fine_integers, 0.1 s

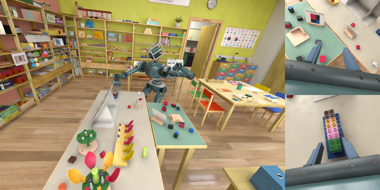R 636 -186 51, 54 46 -70, 64 -77 -1, 50. L 416 409 303, 74 -11 -67, -16 -99 -1, 56. Base. Camera 1610 866 695, -75 -49 -44, -58 81 9
63592,-18584,5081,-25115,-9096,-10512,5029,41583,40924,30319,28108,-2278,12589,5620,0,0,0

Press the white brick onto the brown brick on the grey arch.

63111,-18262,7099,-25082,-9145,-10506,5619,41564,40951,30274,28110,-2277,12587,5620,4,3,3
